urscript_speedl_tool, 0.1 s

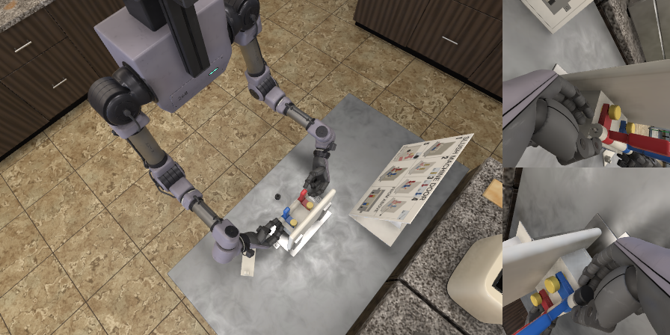R 19 1049 247, 69 0 72, 33 89 -32, 28, tips 14 25 124, 22 68 125, 5 68 125, -11 40 63, -27 38 56. L 147 1049 381, -70 0 -71, -54 -66 53, 28, tips 15 -25 124, 22 -68 125, 5 -68 125, -11 -41 64, -27 -38 58. Base. Camera 2010, -7 91 42, 100 7 0

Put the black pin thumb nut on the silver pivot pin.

speedl(in_tool([0.000, -0.005, -0.001, -0.01, 0.00, -1.95]), a=5) # right
rq_move(179) # right
set_thumb([0.000, 0.000, 0.000]) # right
set_index([0.000, 0.000, 0.000]) # right
set_middle([0.000, 0.000, 0.000]) # right
set_ring([0.002, -0.001, 0.011]) # right
set_little([0.000, 0.000, 0.000]) # right
speedl(in_tool([0.003, -0.004, 0.003, 0.01, 0.02, -1.96]), a=5) # left
rq_move(180) # left
set_thumb([0.000, 0.000, 0.000]) # left
set_index([0.001, -0.011, 0.000]) # left
set_middle([0.000, 0.000, 0.000]) # left
set_ring([0.000, 0.000, 0.000]) # left
set_little([-0.001, 0.001, 0.012]) # left
set_base([0.000, 0.000, 0.00])
